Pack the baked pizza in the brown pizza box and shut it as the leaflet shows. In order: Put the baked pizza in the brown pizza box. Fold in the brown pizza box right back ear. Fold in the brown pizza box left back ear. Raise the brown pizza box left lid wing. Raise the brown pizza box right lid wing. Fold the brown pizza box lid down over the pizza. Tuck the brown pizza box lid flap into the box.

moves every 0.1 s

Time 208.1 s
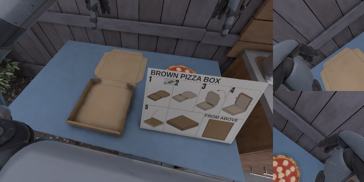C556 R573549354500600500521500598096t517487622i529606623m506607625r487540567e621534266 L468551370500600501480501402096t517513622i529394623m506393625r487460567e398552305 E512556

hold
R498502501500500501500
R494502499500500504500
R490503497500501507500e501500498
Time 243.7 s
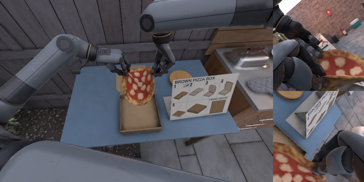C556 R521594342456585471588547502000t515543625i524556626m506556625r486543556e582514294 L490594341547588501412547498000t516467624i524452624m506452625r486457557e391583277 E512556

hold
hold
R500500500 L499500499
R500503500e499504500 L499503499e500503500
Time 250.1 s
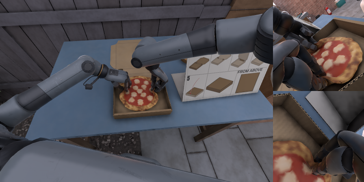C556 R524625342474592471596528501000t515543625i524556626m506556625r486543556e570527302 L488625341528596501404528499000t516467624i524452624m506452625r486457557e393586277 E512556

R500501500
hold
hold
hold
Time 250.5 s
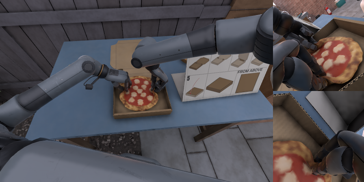C556 R524625342474592471596528501000t515543625i524556626m506556625r486543556e570528302 L488625341528596501404528499000t516467624i524452624m506452625r486457557e393587277 E512556

Rt503514495i499492497m500494497r500500501 Lt501487496i500505498m500504498
Rt502504498i500499498m500500498r500498504 Lt501495498i500495501m500494500r500501503
Rt501490499i501510500m500508499r500500506 Lt501507499i501484502m500483500r500503507
Rt502485499i501512500m500512500r500498508 Lt501513499i502477501m500478501r500501506
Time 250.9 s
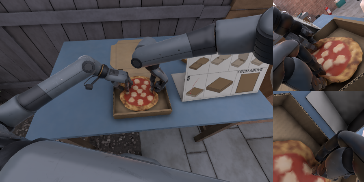C556 R524625342474592471596528501000t516542624i524558625m506558624r487542560e570528302 L488625341528596501404528499002t517466624i524448625m506447624r487458559e393587277 E512556

Rt501482499i501512500m500512500 Lt500515500i502478499m500484500r500501506
Rt500488499m500507500r500499504 Lt500513500i501487499m500488500r500500505
Rt500495500i500502499m500504500r500499502 Lt500505500
Lt500500501
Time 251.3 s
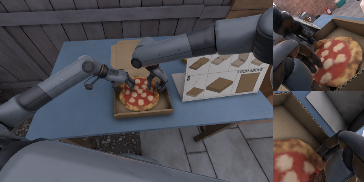C556 R524625342474592471596528501027t517525623i526569625m506568624r487541566e570528302 L488625341528596501404528499038t517482623i526427625m506427625r487459567e393587277 E512556

Ri500499500 Lt500498500m500499500
hold
R499500500
R497500499
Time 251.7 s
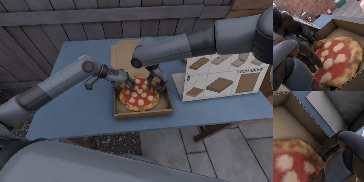C556 R523625342474592471596528501027t517525624i525568625m506569624r487540566e570528302 L488625341528596501404528499036t517480624i526427625m506427625r487459567e393587277 E512556

R496500499
R495500499m500499500
R496499499500500498500 L499499500500500501500
R499496500500500495500 L498496500500500504500
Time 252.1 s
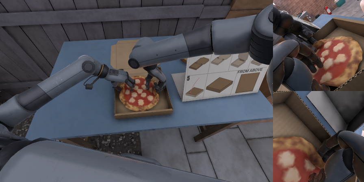C556 R522624341476593471597526501027t517525624i525568625m506569625r487540566e568528303 L488625341526597501404526499036t517480623i526427625m506427625r487459567e393586277 E512556

R501492500500500493500 L497492500500500507500
R501490500501500492500 L496489500500500508500
R501486500501500493500 L497486499500500508500
R501480500500500493500 L498481500500500507500
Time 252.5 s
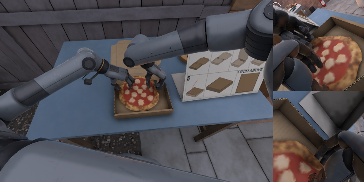C556 R523620341485595472599516501027t517525624i525568625m506569625r487540566e564526303 L486620340516599501401516498036t517480623i526427625m506427625r487459567e392582280 E512556

R501475500500500493500 L499474500500500506500
R500470500500500494500e493483496 L499469500499500506500
R506469495500500496500e500479494 L500471500499500505500
R520475481 L500484500
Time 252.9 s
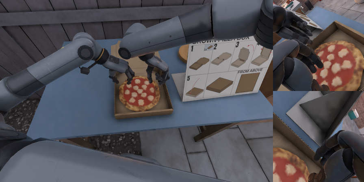C556 R525606339493596472600507501026t517525624i525568625m506568625r487540566e563518301 L485607341507600500400507498036t517480623i526427625m506427625r487459567e392576286 E512556

R533482470 L505494505500499500500
R538485466499500500500 L518495521501497498500
R538486466 L529493533501495496500
R538486467 L532494536500494496500
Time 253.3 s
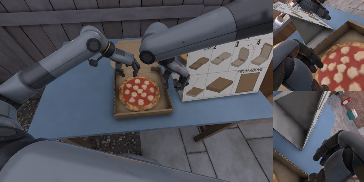C556 R541599325493596472600507501026t517525624i525568625m506568625r487540566e579507292 L494605351511599501401511493036t517480623i526427625m506427625r487459567e397578293 E512556

R531488472 L531496534500495497500
R516493484 L530498529501496497500
L529501525501497498500
L528503525501498499500
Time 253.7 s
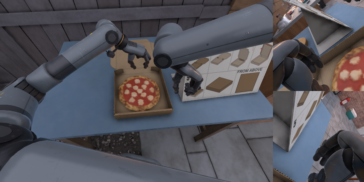C556 R547597319493596472600507501026t517525624i525568625m506568625r487540566e588503286 L507604363514599501402514488036t517480623i526427625m506427625r487459567e410581304 E512556

L528504524501498498500
L529504523501498498500
L530504522501498499500
L529504522501498499500
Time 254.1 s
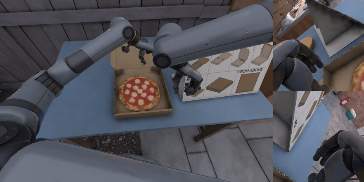C556 R547597319494596471600507501026t517525624i525568625m506568625r487540566e588504286 L520606373516599501402516485036t517480623i526427625m506427625r487459567e423581312 E512556

L528504522501498499500
L528504523501498499500
L524503519501498499500
L513502510
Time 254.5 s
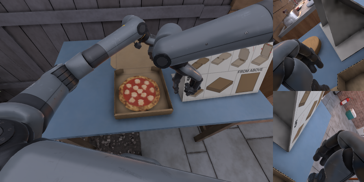C556 R547597319494596471600507501026t517525624i525568625m506568625r487540566e588504286 L531607382517599502403517483036t517480623i526427625m506427625r487459567e436579317 E512556

hold
L499500500501500499500
hold
hold
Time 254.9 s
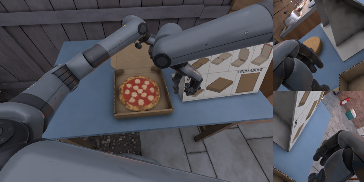C556 R547597319494596471600507501026t517525624i525568625m506568625r487540566e588504286 L531607382517598503403518483036t517480623i526427625m506427625r487459567e437579317 E512556

hold
hold
R501499500 L500500499
hold
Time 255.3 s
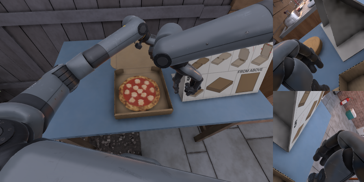C556 R548597319493596471600507501026t517525624i525568625m506568625r487540566e588504286 L531608382517598503403518483036t517480623i526427625m506427625r487459567e437579317 E512556

hold
hold
hold
hold
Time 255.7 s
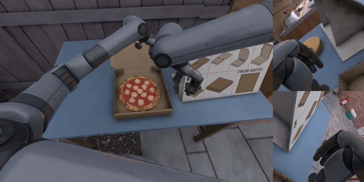C556 R548597319494596471600507501026t517525624i525568625m506568625r487540566e588503286 L531608382517598503403518483036t517480623i526427625m506427625r487459567e437579317 E512556

hold
hold
hold
hold
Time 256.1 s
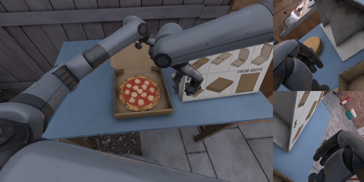C556 R548597319494596471600507501026t517525624i525568625m506568625r487540566e588503286 L531608382517598503403518483036t517480623i526427625m506427625r487459567e437579317 E512556

hold
hold
hold
hold
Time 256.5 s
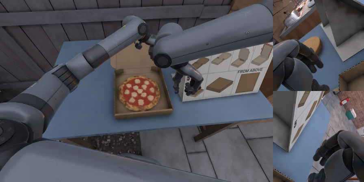C556 R548597319494596471600507501026t517525624i525568625m506568625r487540566e588503286 L531608382517598503403518483036t517480623i526427625m506427625r487459567e437579317 E512556

L500500500
hold
hold
L501516501
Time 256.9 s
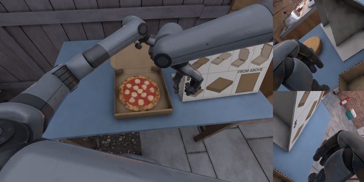C556 R548597319494596471600507501026t517525624i525568625m506568625r487540566e588504286 L531608382518598503403518483036t517480623i526427625m506427625r487459567e437579317 E512556

L502532502500499500500
L502532500
L502523496
L501514490e494505495
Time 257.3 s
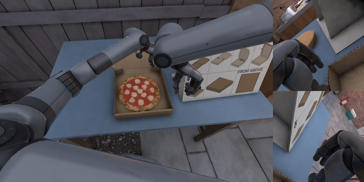C556 R548597319493596471600507501026t517525624i525568625m506568625r487540566e588504285 L532621381517598503403518482036t517480623i526427625m506427625r487459567e439583315 E512556

L501507485
L501503482
L503501480
L504501480t500499500
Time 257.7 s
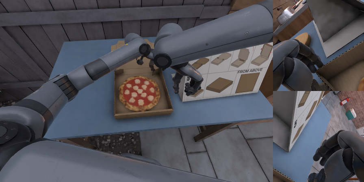C556 R548597319494596471600507501026t517525624i525568625m506568625r487540566e588504286 L533622374517598503403518482036t517480623i526427625m506427625r487459567e435586312 E512556

L504500482
L503500488
hold
hold
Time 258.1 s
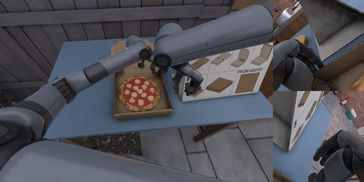C556 R548597319494596471600507501026t517525624i525568625m506568625r487540566e588504286 L534622370517598503403518482036t516479623i526427625m506427625r487459567e433588311 E512556

hold
L501499499i499505500m500504500
L501500498500500501500i499506500m500505500
L502501498500500502500t501500500i499507499m500505500
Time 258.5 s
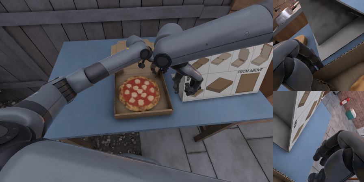C556 R548597319494596471600507501026t517525624i525568625m506568625r487540566e588504286 L534622369516599503403517482031t516479623i525432625m506431625r487459567e433587311 E512556

L502500498i499507499m500505500
L502500498500500501500i499506500m500505500
L501501498500500501500m500505500
L501500498500500501500i500504500m500505500
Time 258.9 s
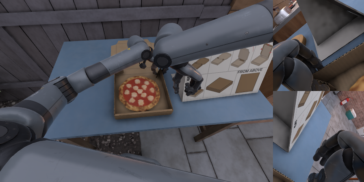C556 R548597319494596471600507501026t517525624i525568625m506568625r487540566e588504286 L535623368515599503403515482026t517479623i525438625m506436625r487459567e434587311 E512556

L502500498499500502500i499506500m500505500
L502501498t500494499i500503499m500502499r500500499
L501501498500500501500t501485497i500506498m500504497r500500497
L501500498500500501500t501478495i499508496m500507496
